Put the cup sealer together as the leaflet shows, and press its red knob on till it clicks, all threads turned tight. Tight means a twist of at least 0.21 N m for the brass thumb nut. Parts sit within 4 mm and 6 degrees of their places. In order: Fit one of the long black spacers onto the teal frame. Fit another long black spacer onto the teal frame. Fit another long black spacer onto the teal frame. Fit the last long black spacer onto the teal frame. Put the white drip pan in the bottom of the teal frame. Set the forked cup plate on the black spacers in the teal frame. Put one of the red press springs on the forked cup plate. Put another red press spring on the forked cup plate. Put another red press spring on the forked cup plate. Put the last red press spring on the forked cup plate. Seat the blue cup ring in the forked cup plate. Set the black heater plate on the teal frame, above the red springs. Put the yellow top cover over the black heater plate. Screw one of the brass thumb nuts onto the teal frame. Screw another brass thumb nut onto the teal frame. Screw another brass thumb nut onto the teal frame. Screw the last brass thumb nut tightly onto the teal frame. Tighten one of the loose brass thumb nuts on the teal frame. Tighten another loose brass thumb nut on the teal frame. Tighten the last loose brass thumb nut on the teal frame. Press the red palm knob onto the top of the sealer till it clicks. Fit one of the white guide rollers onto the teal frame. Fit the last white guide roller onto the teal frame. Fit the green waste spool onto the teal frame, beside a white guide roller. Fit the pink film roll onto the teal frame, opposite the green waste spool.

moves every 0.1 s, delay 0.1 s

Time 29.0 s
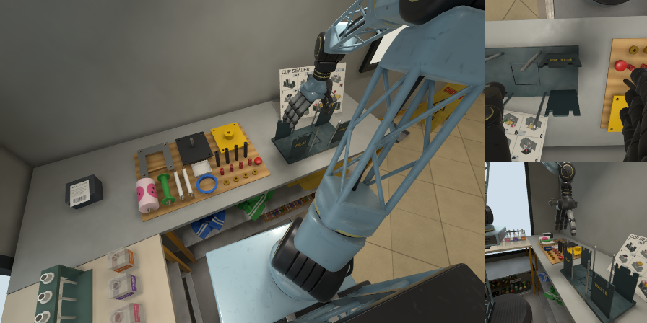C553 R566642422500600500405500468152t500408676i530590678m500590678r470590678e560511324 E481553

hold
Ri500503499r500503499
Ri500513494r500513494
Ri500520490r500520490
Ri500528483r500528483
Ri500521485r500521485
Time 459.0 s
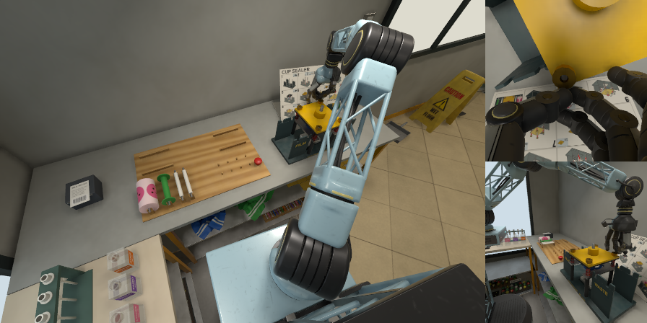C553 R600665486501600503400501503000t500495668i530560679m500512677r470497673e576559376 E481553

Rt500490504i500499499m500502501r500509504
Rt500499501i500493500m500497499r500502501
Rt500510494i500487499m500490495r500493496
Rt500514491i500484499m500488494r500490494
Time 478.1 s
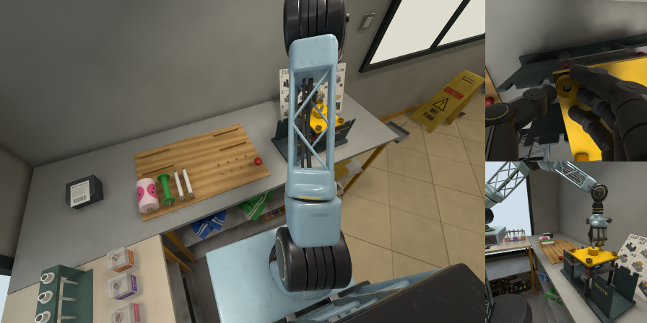C553 R571665465500600500598500518024t500476676i530511679m500523678r470513678e533541371 E481553

Rr500496500
Rr500495500
Rt500505499i500497499m500497499r500499500
Rt500512496i500493497m500493498r500496498
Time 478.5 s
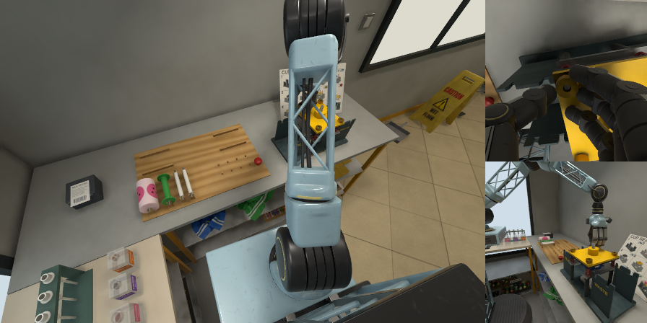C553 R571665465500600500598500518024t500476676i530512678m500523678r470509678e533541371 E481553

Rt500514494i500491496m500492497r500496497
Rt500516494i500490496m500491497r500494497
Rt500517493i500490496m500489497r500495498
Rt500518492i500489495m500488496r500496498
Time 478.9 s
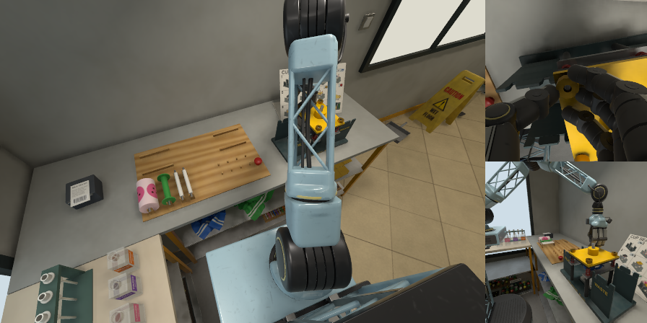C553 R570665465500600500598500518018t500480675i530510677m500521678r470504675e533541371 E481553

Rt500519491i500489495r500497498
Rt500522490i500487495m500486495r500496498
R500499500500505500500t500525488i500485494m500483494r500495498
R499499500500515500500i500485493
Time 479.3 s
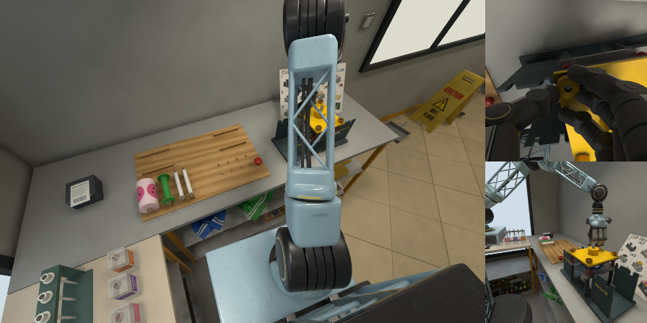C553 R570665465500600500598500518017t500481674i530509677m500521678r470499673e532541371 E481553

R498499500500526500500t500526488i500484493m500482494r500496499
R498499500500535500500
R497499501500540500500
R497499501500542500500
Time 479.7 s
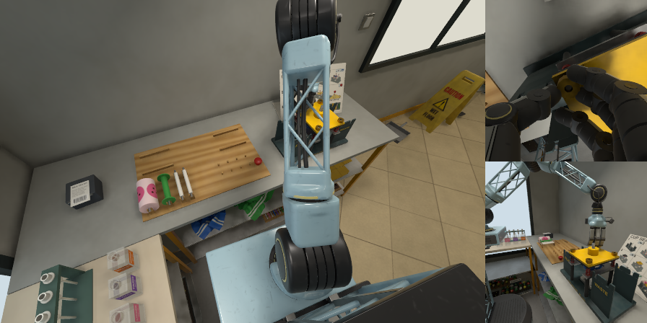C553 R569665465500600500598500479017t500482674i530509677m500522678r470495672e527542372 E481553

R497499501500542500500
R497499501500542499500
R498498502500541499500m500481493
R498498502500539500500
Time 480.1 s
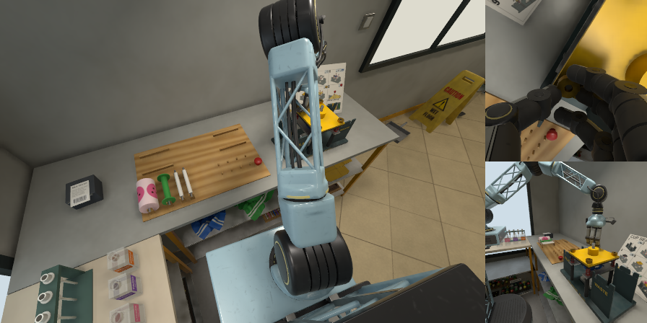C553 R568665466500600500569500428016t500482674i530509678m500522678r470495672e519546374 E481553

R498498501500536500500
R498498501500532500500
R498499501500528500500
R498499501500525500500
